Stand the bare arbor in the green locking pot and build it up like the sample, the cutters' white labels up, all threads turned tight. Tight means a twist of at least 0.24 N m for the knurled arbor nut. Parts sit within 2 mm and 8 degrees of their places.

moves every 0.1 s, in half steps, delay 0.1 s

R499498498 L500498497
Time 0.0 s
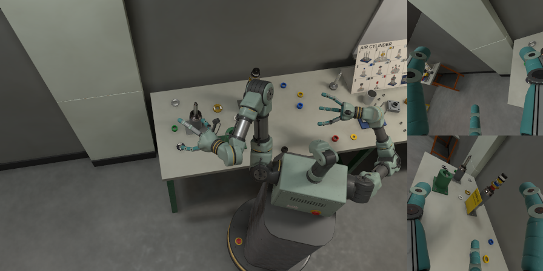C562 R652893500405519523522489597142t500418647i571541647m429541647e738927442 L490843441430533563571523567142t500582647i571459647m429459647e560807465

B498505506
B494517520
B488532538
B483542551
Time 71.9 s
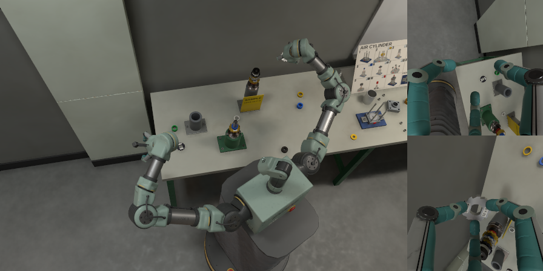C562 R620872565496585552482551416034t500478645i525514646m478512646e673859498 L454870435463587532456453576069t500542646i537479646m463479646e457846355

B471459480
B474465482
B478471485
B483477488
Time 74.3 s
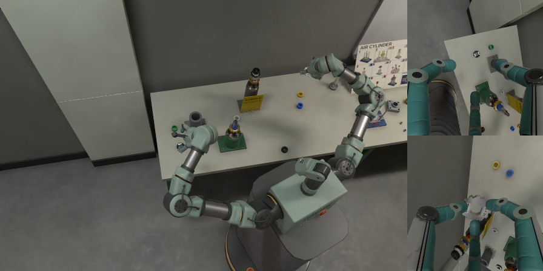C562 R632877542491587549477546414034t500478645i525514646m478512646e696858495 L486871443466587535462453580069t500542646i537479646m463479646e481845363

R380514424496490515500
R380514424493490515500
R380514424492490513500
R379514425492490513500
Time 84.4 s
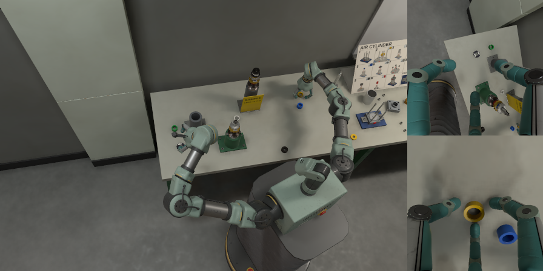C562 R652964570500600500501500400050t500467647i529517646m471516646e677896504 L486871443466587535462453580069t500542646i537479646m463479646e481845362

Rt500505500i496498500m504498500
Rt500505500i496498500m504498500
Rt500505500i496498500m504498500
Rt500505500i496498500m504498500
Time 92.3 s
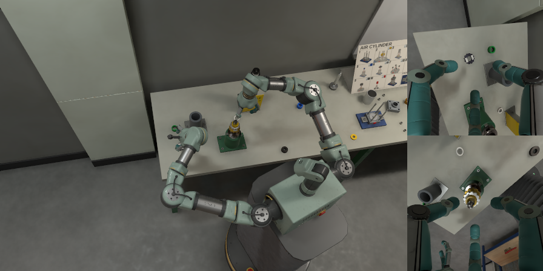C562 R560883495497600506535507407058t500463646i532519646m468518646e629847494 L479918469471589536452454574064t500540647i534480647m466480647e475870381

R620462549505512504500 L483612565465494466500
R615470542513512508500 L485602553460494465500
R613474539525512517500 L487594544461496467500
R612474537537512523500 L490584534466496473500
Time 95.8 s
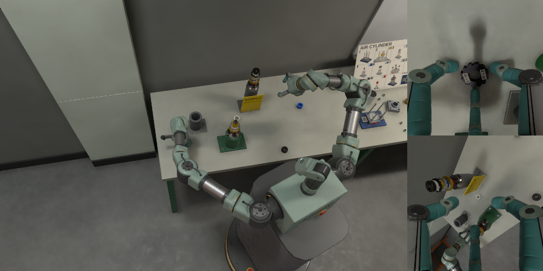C562 R604871514477588542516546413059t500462646i533519646m468519646e681849498 L476964482500600500440500580055t500534647i533481647m469482646e488892414

Lt500494500i496502500m504502500
Lt500494500i496503500m504502500
Lt500494500i496503500m504502500
Lt500494499i496503500m504503500
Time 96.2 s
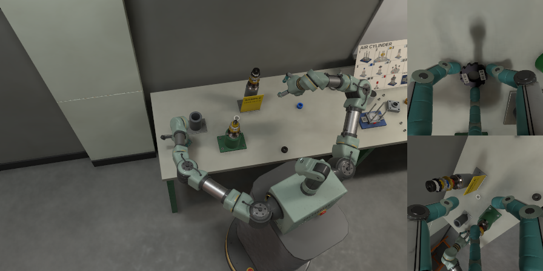C562 R604871514477588542516546413059t500462646i533519646m468519646e681849498 L476964483500600500440499580043t500526647i528484647m474484647e488892414

Lt500498499i499501500m501501500
Lt500490495i488507495m512507495
Lt500481491i477513489m523513489
Lt500476488i470517484m529517483
Li471516485m528517484
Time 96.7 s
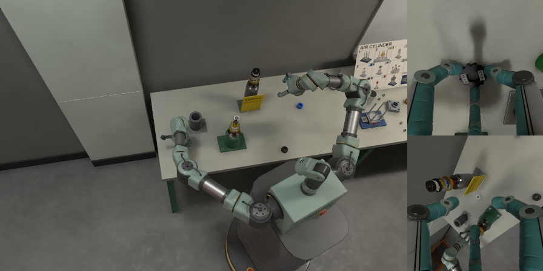C562 R604871514477588542516546413059t500462646i533519646m468519646e681849498 L476965483500600500440500580040t500524646i526485646m476485646e488892414

hold
L499506496t500484492i477513488m522513488
Lt500483491i476513487m524513486
hold
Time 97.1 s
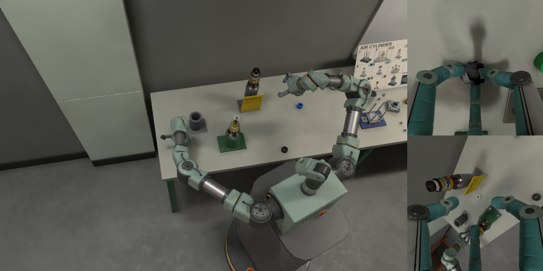C562 R604871514476587542516546413059t500462646i533519646m468519646e681849498 L476964483500600500440500580030t500519644i523487644m479488644e488891414

L501504494
L501488494
L502466496501500502500
L509432496510502507500
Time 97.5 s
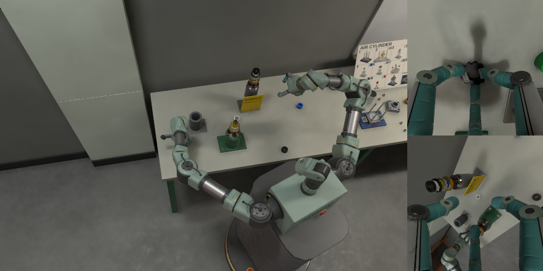C562 R604871514477588542516546413059t500462646i533519646m468519646e681849498 L476961483499600501440499580030t500519644i523487645m479488645e488890413

L519404496521502515500
L535396494531504522500
L546398496540504528500
L558400498547506530500
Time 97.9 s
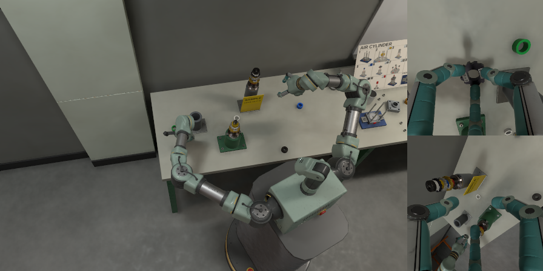C562 R604871514477588542516546413059t500462646i533519646m468519646e681849497 L481945482487598518443478579031t500519644i523487645m479488645e481881402

L570396501550508528500
L584394503543508521500
L595394505527510510500
L602398507514510502500
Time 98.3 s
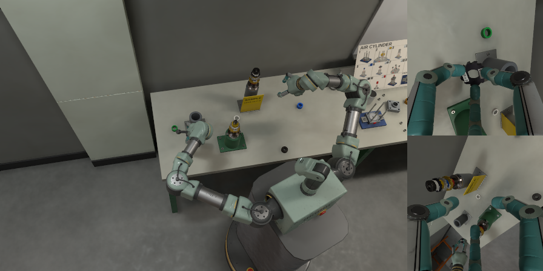C562 R604871514477588542516546413059t500462646i533519646m468519646e681849498 L495925484475586544452449572031t500519644i523487645m479488645e478875395

L606404509505510496500
L609408510494510492500
L611412510478510484500
L613416512462510478500
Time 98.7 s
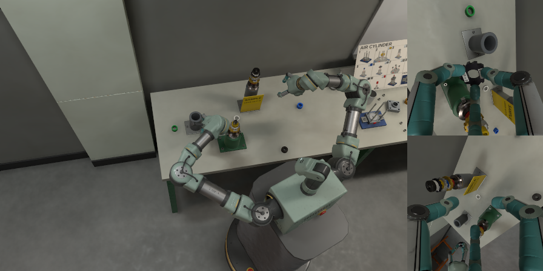C562 R604871514477588542516546413059t500462646i533519646m468519646e681849498 L517907486484590541454457578031t500519644i523487645m479488645e484863404

L615424515447508475500
L617432514442508478500
L614442513447506482500
L599460510461506487500
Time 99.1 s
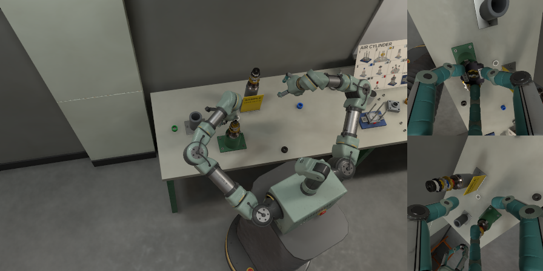C562 R604871514477588542516546413059t500462646i533519646m468519646e681849498 L536896488497599511454489588031t500519644i523487645m479488645e503849422

L574484506477504492500
L544502500489502498500
L518506497
R496496495
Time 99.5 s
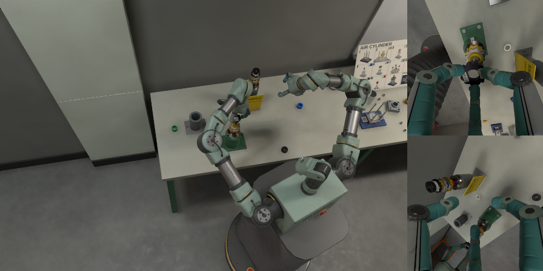C562 R605871514477588542516546413059t500462646i533519646m468519646e681849498 L547895489499600500456500590031t500519644i523486645m479488645e512847429

hold
L500498497
hold
hold
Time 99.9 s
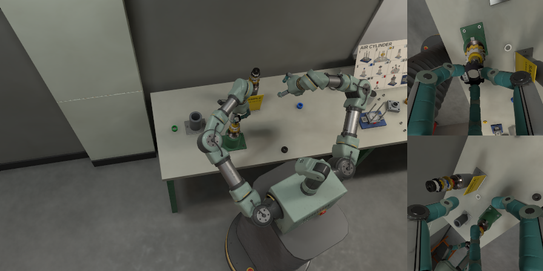C562 R604871514477588542516546413059t500462646i533519646m468519646e681849497 L547895489499600500456500590031t500519644i523486645m479488645e512847429

hold
hold
L496498495
hold
L499498496
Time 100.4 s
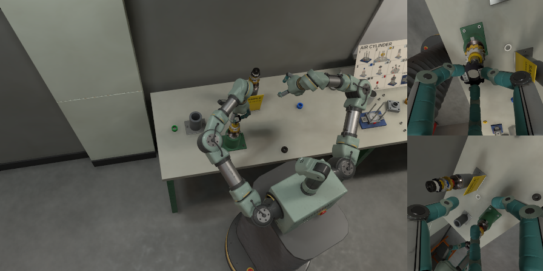C562 R604871514477588542516546413059t500462646i533519646m468519646e681849497 L547895489499600500456500590031t500519644i523486645m479488645e512847429

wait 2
L499512498
L498524501
L497532502
L498528501
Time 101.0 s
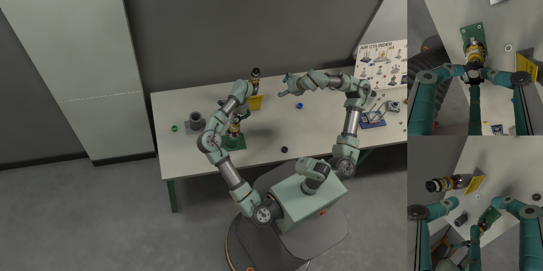C562 R604871514477588542516546413059t500462646i533519646m468519646e681849498 L547898490499600500456500590031t500519644i523486645m479488645e511850430

L499526498
L499524496
L499522496
L499522496
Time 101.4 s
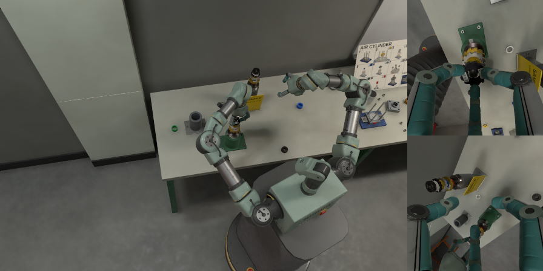C562 R604871514477588542516546413059t500462646i533519646m468519646e681849498 L546904490499600500456500590031t500519644i523486645m479488645e510853430

L500522497
L500520497
L500512497
hold
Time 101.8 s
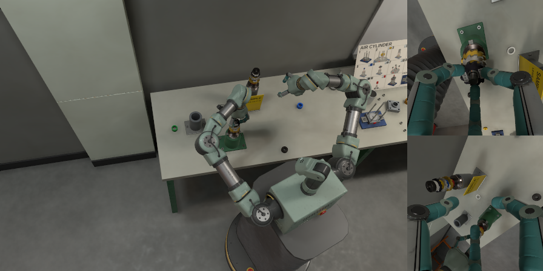C562 R604871514477588542516546413059t500462646i533519646m468519646e681849498 L547908490499600500456500590031t500519644i523486645m479488645e509856431

hold
L498500497t500485493i478513488m521512488
R498498497 Lt500498498i490506495m509505495
R488514497502498499500 L498498497t500513502i504498501m494497501
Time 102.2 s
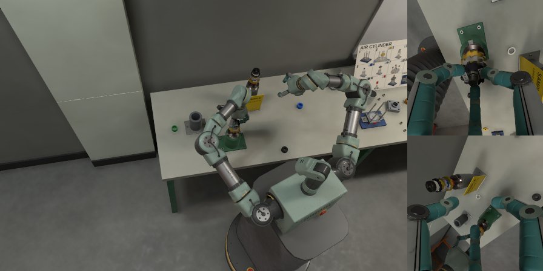C562 R604871514476588542516546413059t500462646i533519646m468519646e681849498 L547908490500600500456500590031t500520644i523487645m479488645e509856431

R472534496499494496500 L498496497t500518502i510494502m488493502
R449562488498488494500 L499480498t500520503i511493502m487491503
R431580476497480492500 L498460497t500509501i507495501m492495501
R417594464501472494500 L498430494503500500500t500502500i502498500
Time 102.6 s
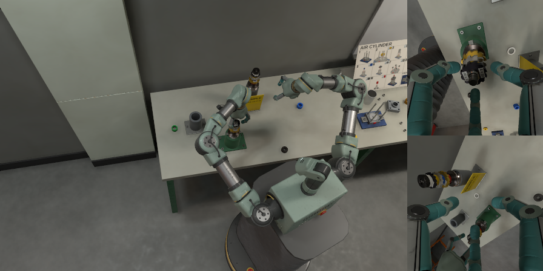C562 R596881512477589540523545414059t500462646i533519646m468519646e674854501 L546906490500600500456500590061t500539647i533481647m467481647e510854430

R411600459504466499500 L491410487507498502500
R406606460508462501500 L468400466512494506500t500499500
R405608465511460502500 L441404446516490508500
R405610478512458499500 L419418430518488507500m501500500
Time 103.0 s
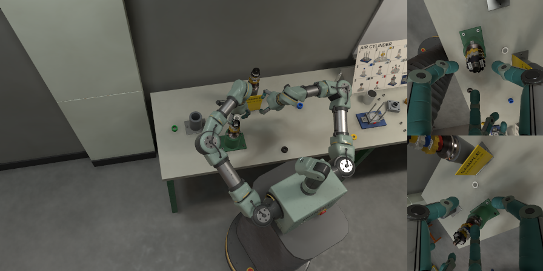C562 R579901506469587537543548423059t500462646i533519646m468519646e662866506 L541889486496600506453493588061t500538647i533481647m467481646e507843422

R406612494511458495500 L406434422519486506500
R413614519507460485500 L401446419528486512500
R423612541501462474500 L404454419535486517500
R440598554491466467500 L421460429536488518500
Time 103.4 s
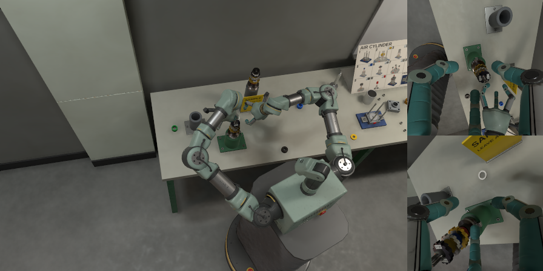C562 R562922508467589532565546439059t500462646i533519646m468519646e649878507 L523878472488597523447474581060t500538647i533481647m467481647e494839401

R456584559482472461500 L439468443533492515500
R466572562473476460500 L453472455528494514500
R476566559474480464500 L465478466520496510500
R483560555473484470500 L474480474512496506500
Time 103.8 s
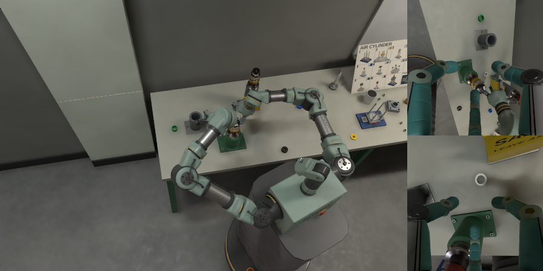C562 R555938519487598514583519447059t500462646i533519646m468519646e633881504 L512873463478589540446455571060t500538647i533481647m467481647e486841385

R488556548477486475500 L481484481508498504500
R493552538483488483500 L492486489
R498544524490490490500 L498492494
R502528513
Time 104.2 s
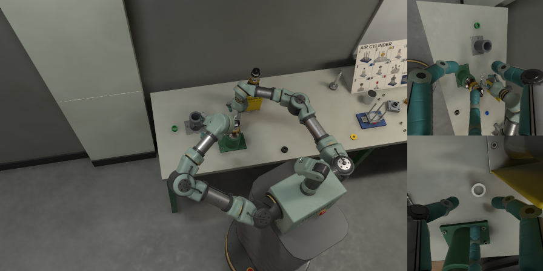C562 R553948526499600501588501453059t500462646i533519646m468519646e620884499 L509871461476587543447451569060t500538647i533481647m467481647e485841381

R504510505499498498500
hold
R503496498
hold
